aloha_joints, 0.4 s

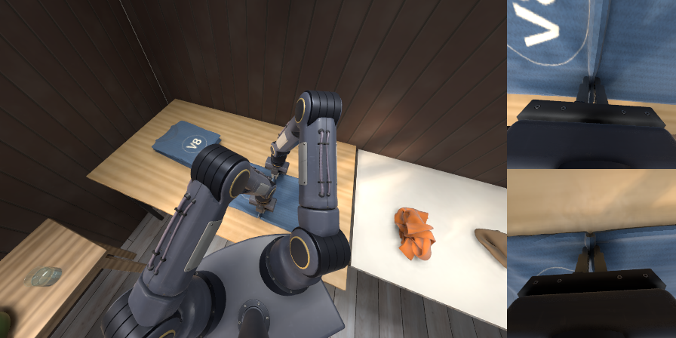R joints 6 52 -16 99 -15 26 40, 465 -302 21, 0 0 -100, -67 -75 -1, 9. L joints -58 75 -9 92 -7 30 19, 312 -167 20, 0 0 -100, -67 -74 0, 9. Torso joints 587. Base. Head -20 55. Camera 41 -27 790, 54 -19 -82, -34 -94 0
[-1.015, 1.310, -0.150, 1.602, -0.116, 0.520, 0.333, 0.08, 0.097, 0.905, -0.283, 1.722, -0.259, 0.450, 0.692, 0.08, 0.587, 0.000, 0.000, 0.000, -0.347, 0.958]

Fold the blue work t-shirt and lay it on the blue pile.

[-1.028, 1.243, -0.153, 1.620, -0.117, 0.577, 0.333, 0.07, 0.077, 0.835, -0.278, 1.740, -0.252, 0.503, 0.686, 0.08, 0.587, 0.000, 0.000, 0.000, -0.346, 0.958]
